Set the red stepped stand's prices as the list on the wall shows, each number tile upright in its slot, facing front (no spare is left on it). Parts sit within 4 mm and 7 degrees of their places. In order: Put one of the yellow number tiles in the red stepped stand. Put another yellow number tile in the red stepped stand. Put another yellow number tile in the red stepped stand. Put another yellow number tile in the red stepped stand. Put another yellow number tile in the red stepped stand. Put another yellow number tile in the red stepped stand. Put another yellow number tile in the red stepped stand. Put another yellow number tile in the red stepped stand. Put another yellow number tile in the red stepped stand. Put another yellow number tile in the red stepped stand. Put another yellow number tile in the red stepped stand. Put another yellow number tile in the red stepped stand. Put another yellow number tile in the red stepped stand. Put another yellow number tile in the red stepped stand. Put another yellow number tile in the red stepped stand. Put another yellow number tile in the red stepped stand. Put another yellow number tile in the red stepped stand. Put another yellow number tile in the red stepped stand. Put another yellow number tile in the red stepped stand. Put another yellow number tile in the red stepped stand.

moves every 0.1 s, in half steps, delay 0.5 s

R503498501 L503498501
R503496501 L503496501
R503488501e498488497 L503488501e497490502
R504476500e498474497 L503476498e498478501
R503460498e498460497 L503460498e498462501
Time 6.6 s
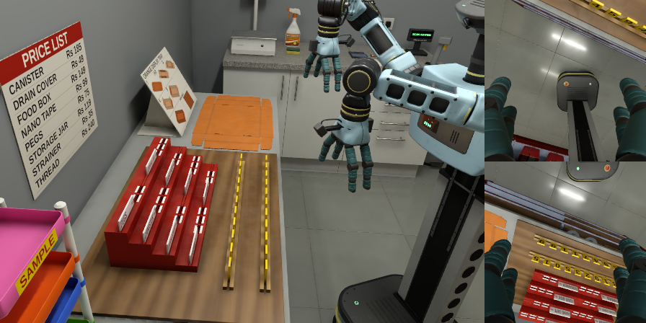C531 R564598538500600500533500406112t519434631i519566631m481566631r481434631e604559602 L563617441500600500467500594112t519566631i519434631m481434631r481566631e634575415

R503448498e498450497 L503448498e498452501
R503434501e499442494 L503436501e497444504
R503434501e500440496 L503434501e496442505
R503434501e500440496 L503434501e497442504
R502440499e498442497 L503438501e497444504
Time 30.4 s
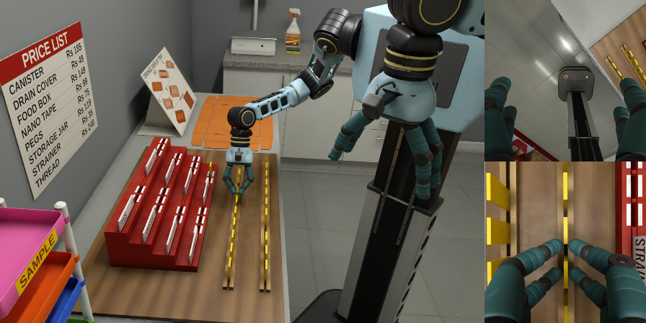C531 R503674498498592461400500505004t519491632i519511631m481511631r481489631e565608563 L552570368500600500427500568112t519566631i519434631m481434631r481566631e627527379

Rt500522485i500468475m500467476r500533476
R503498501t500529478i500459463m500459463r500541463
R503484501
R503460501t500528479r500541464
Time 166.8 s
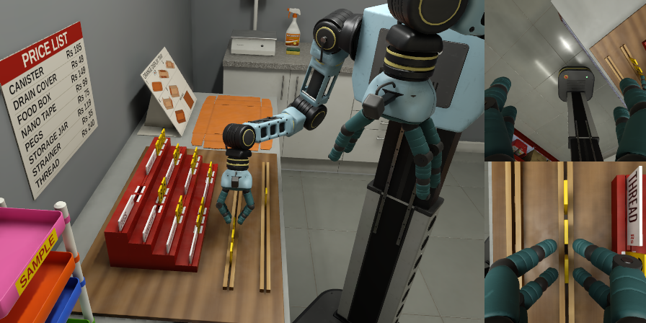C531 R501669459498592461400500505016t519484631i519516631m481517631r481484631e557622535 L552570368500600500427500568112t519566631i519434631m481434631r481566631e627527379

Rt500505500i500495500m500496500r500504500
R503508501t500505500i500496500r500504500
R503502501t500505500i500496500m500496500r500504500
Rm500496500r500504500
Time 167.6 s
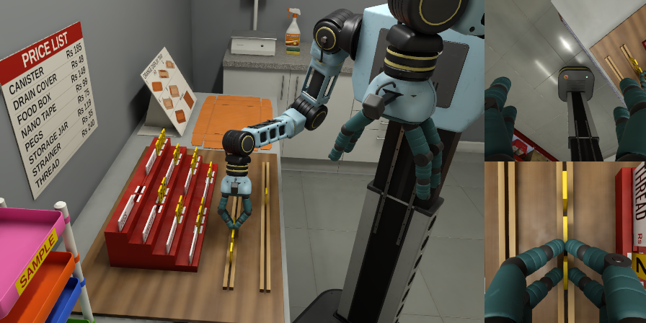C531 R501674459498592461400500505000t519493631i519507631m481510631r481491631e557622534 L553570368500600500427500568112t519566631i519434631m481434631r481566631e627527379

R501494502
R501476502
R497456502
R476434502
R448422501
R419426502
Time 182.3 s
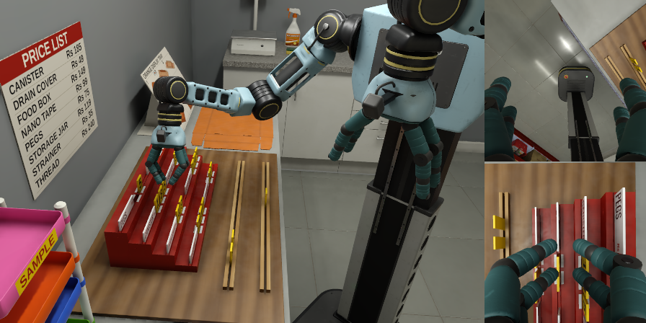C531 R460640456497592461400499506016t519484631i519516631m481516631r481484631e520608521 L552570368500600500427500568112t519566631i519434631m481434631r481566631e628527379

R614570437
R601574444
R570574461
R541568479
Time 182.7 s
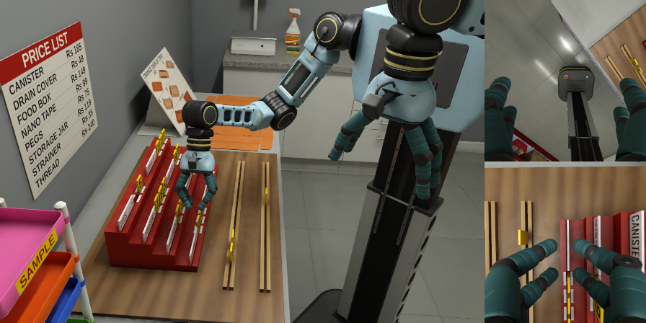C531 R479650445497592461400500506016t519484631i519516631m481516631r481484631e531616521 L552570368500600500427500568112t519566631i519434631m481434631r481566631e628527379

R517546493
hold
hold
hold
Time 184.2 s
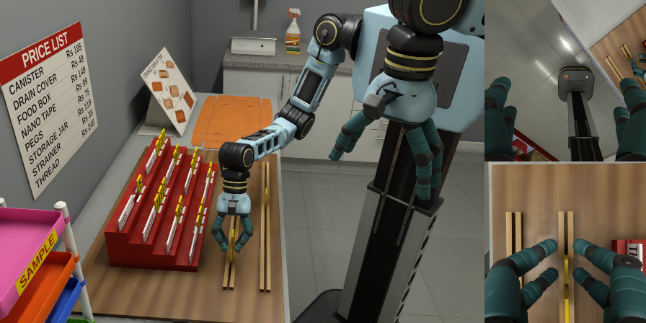C531 R499670433498592461400500505016t519484631i519516631m481516631r481484631e545622518 L553570368500600500427500568112t519566631i519434631m481434631r481566631e628527379

R501532502
R501534502t500506500i500495500r500504500
Rt500506500i500495500m500496501r500504501
R501508502t500506500i500495500m500496500r500504500
Ri500495500m500496500r500505500
Ri500495500m500495500r500506500
Rm500495500
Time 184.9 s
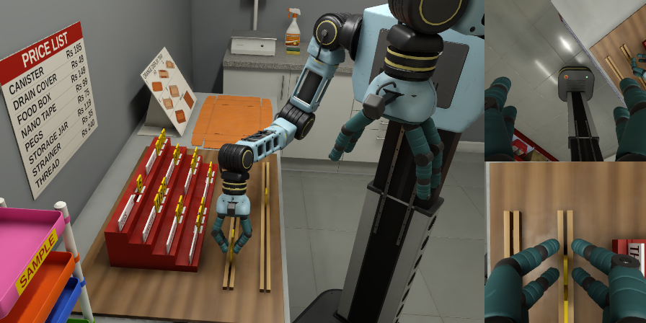C531 R499673433498592461400500505007t519489631i519512631m481514631r481487631e545623517 L553570368500600500427500568112t519566631i519434631m481434631r481566631e628527379

Rt500505498i500494497m500495498r500505498
hold
hold
R501494502t500504498
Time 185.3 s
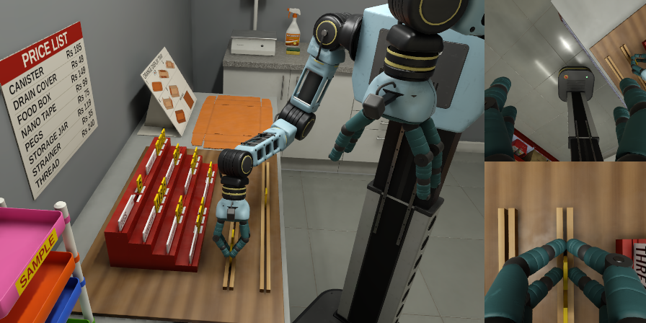C531 R499674433498592461400500505000t519494632i519508631m481510631r481490631e545623517 L552570368500600500427500568112t519566631i519434631m481434631r481566631e628527379

R501474502
R496452505
R475428512t500503498i500495498
R447414525
R421414535
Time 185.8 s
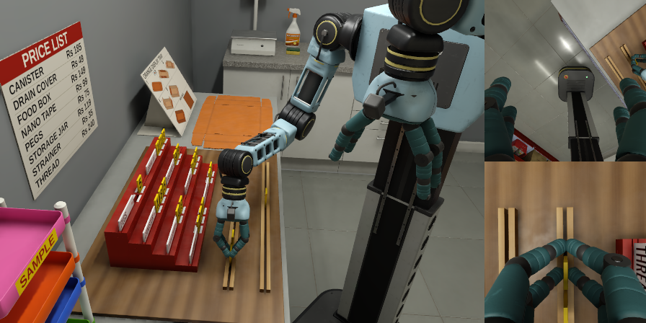C531 R499674433498592461400500505000t519495631i519508631m481509631r481492631e545623517 L553570368500600500427500568112t519566631i519434631m481434631r481566631e628527379

R401422544t500503499
R391428547i500496498
R387432549
R387432549t500503499
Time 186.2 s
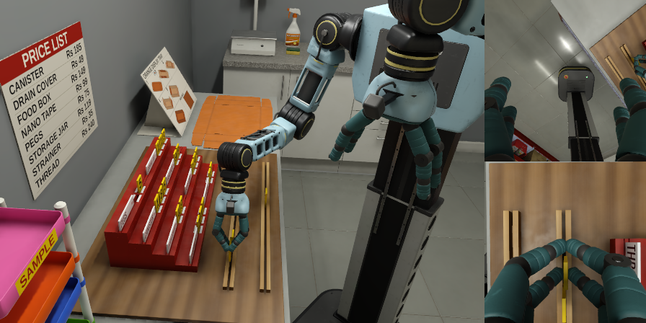C531 R498668434498592461400500505000t519495631i519508631m481509631r481492631e544622518 L553570368500600500427500568112t519566631i519434631m481434631r481566631e628527379

R390432549
R390432549
R388432550t500502499
R387434549
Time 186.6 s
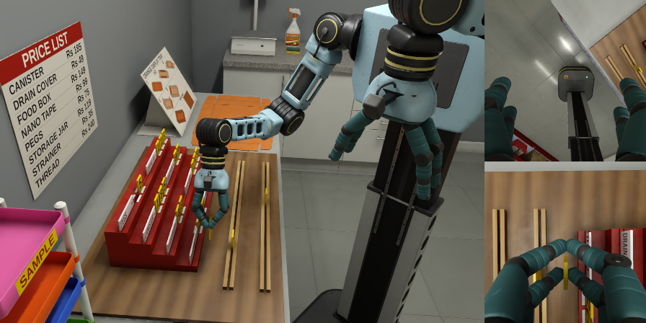C531 R483655440498592461400500505000t519495631i519508631m481509631r481492631e535619518 L552570368500600500427500568112t519566631i519434631m481434631r481566631e628527379

R387434549i500496498
R387440549
R392452548
R414500539
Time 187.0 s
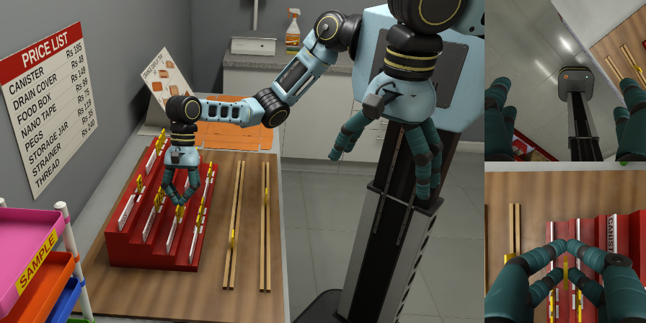C531 R462643449498592461400500505000t519495631i519508631m481509631r481492631e521609516 L552570368500600500427500568112t519566631i519434631m481434631r481566631e628527378

R440548528
R469574515
R490572508
R501548502
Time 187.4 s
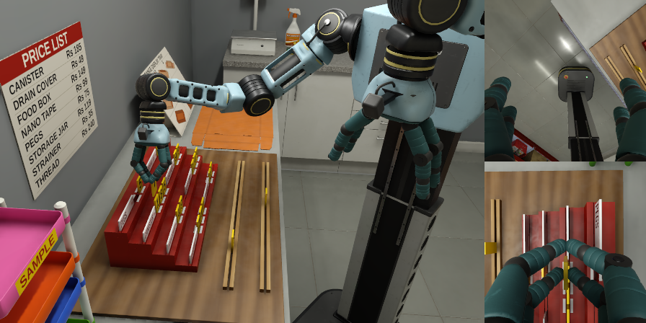C531 R446634456499592461400501505000t519495631i519508631m481509631r481492631e512601514 L552570368500600500427500568112t519566631i519434631m481434631r481566631e628527378

R505526502
hold
Ri500497498
hold
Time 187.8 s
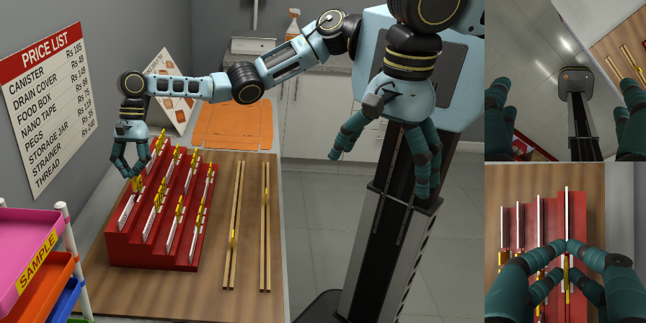C531 R433640461499592460400501505000t519495631i519508631m481509631r481492631e506592510 L552570368500600500427500568112t519566631i519434631m481434631r481566631e628527378

hold
hold
hold
R506496499
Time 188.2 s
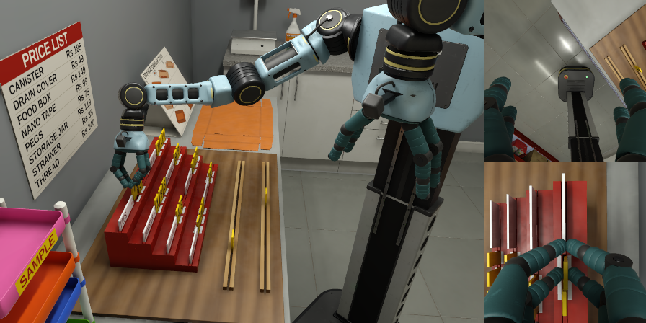C531 R433644462498592461400500505000t519495631i519508631m481509631r481492631e506592510 L552570368500600500427500568112t519566631i519434631m481434631r481566631e628527378

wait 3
R505498502
R508498502
R508500502
R505502502
R505512502
R504520500
R505524502
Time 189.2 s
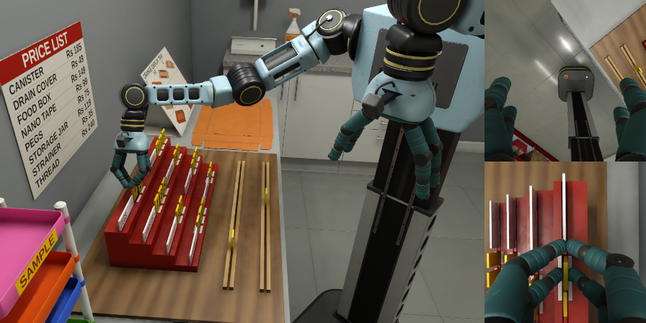C531 R433645461498592461400500506000t519495631i519508630m481509631r481492631e507593510 L552570368500600500427500568112t519566631i519434631m481434631r481566631e628527379

R504520500
R504512500
hold
hold
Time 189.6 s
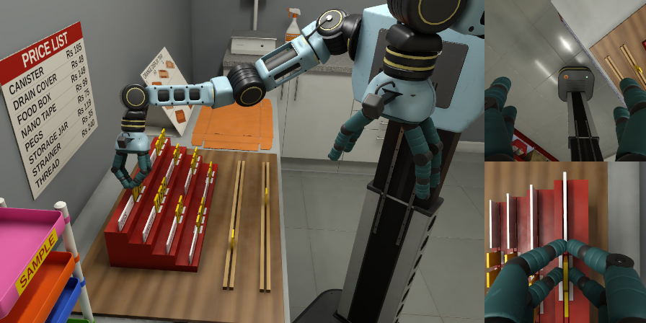C531 R433645462498592461400500506000t519495631i519508630m481509631r481492631e507593510 L552570368500600500427500568112t519566631i519434631m481434631r481566631e628527379

R505500502r500504498
hold
hold
R503502501t500499499i500499499m500498498r500502498
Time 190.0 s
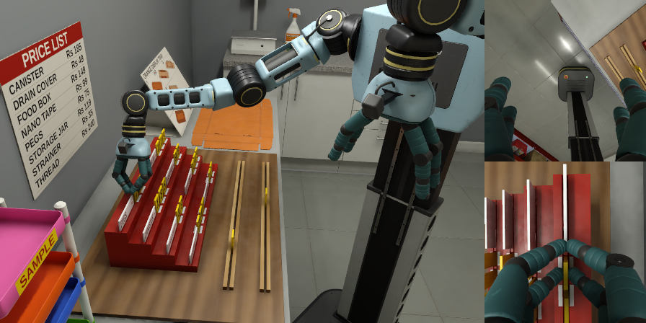C531 R433649462498592461400500506000t519495631i519508630m481509631r481492631e507593509 L552570368500600500427500568112t519566631i519434631m481434631r481566631e628527379

Rt500488501i500509501m500508500r500492500
Rt500476501i500521501m500518501r500481501
R503492501t500474501i500524501m500521501r500478501
R504470500t500483499i500518500r500483500
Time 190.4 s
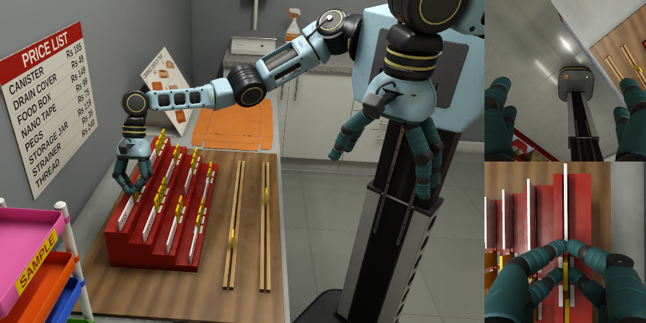C531 R434649462498592461400500506000t519495631i519508630m481509631r481492631e507593509 L552570368500600500427500568112t519566631i519434631m481434631r481566631e628527379

R507442501
R517414497i500503499
R533396493
R566410484
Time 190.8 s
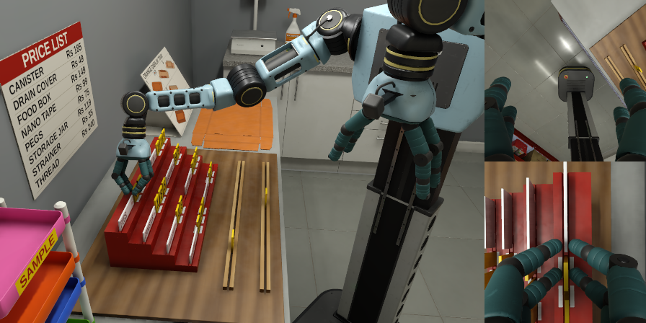C531 R433650462498592461400500506014t519485632i519515631m481515631r481486631e507593509 L552570368500600500427500568112t519566631i519434631m481434631r481566631e628527379

R600436474t500501500i500499500
R626466467
R637482463
R642492463
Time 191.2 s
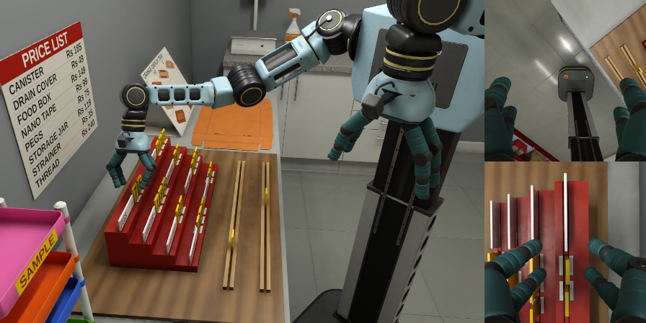C531 R434643461498592461400500506048t519468631i519532631m481531631r481469631e507594511 L552570368500600500427500568112t519566631i519434631m481434631r481566631e628527379

R643494462
R642496460
R641496461
R639496462
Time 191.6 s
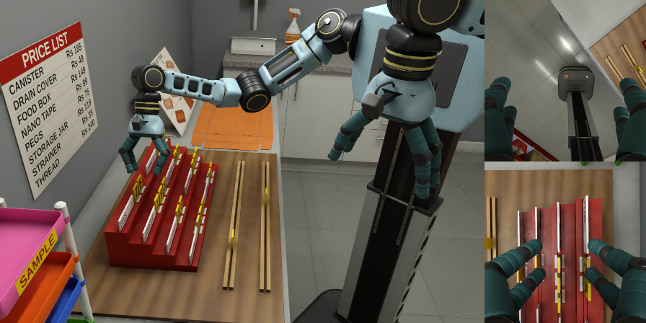C531 R446631458497592461400499506047t519468631i519532631m481531631r481469631e513601516 L552570368500600500427500568112t519566631i519434631m481434631r481566631e628527379

R631496464e547528502
R613496469e530516509
R588498477e512506514
R556500485e501500511
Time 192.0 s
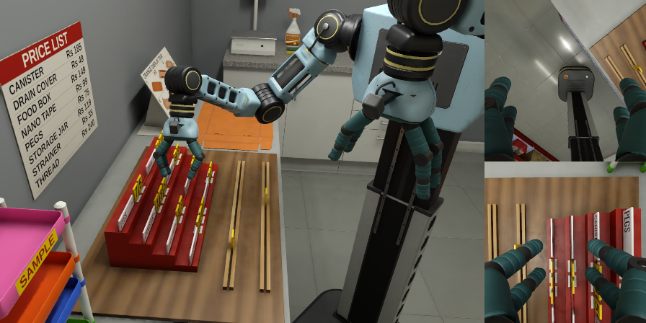C531 R469630451497592461400499506046t519469631i519531631m481531631r481469631e523611519 L552570368500600500427500568112t519566631i519434631m481434631r481566631e628527379

R528500493
hold
hold
hold
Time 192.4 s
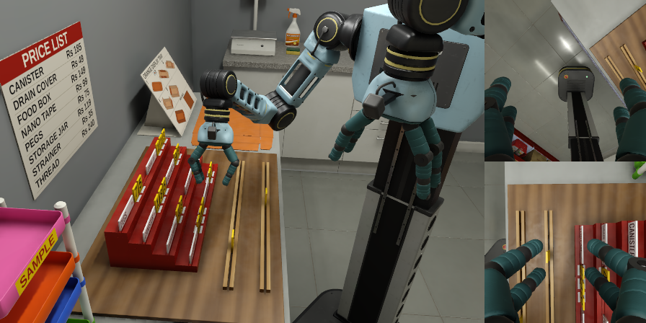C531 R489629445497592461400499506046t519469631i519531631m481531631r481469631e531616520 L553570368500600500427500568112t519566631i519434631m481434631r481566631e628527379

hold
hold
hold
R501500502
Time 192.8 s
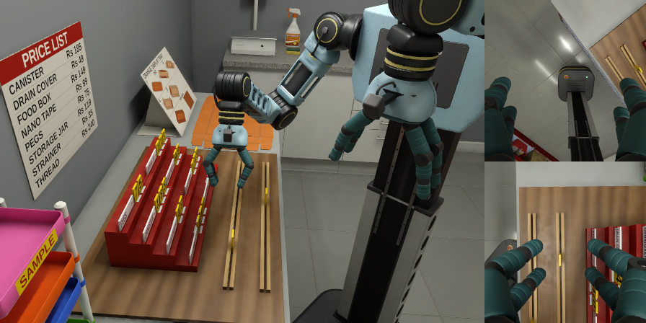C531 R496629443497592461400500506046t519469631i519531631m481531631r481469631e531616522 L552570368500600500427500568112t519566631i519434631m481434631r481566631e628527379

hold
R501500502
hold
hold
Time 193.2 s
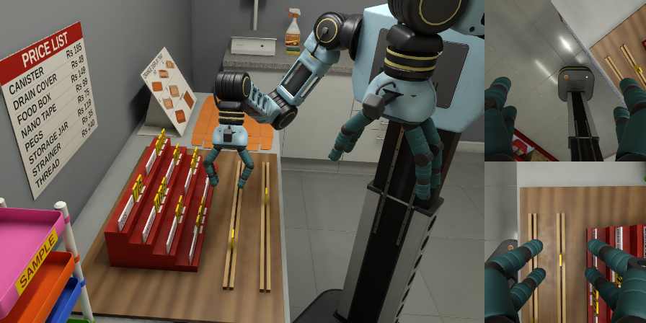C531 R496629443498592461400500505046t519469631i519531631m481531631r481469631e531616522 L552570368500600500427500568112t519566631i519434631m481434631r481566631e628527379

hold
hold
hold
hold
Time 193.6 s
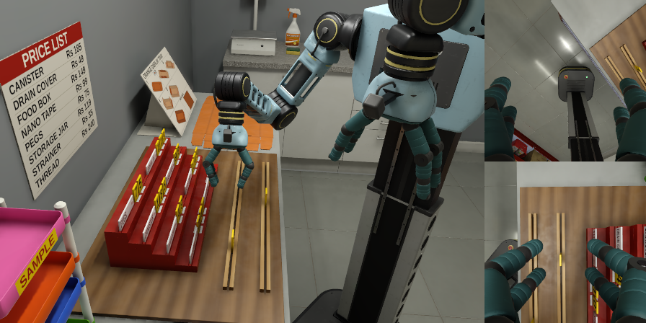C531 R496629443498592461400500505046t519469631i519531631m481531631r481469631e531616522 L552570368500600500427500568112t519566631i519434631m481434631r481566631e628527379

done
